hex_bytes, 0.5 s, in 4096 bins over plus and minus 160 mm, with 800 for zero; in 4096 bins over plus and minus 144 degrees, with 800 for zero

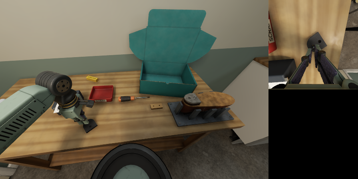R -252 452 225, -1 100 0, 11 0 -99, 8. Base. Head -4 46. Camera 498, 0 72 69, 100 0 0

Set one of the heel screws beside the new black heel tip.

80F7F48AC800800800F44800800800800800
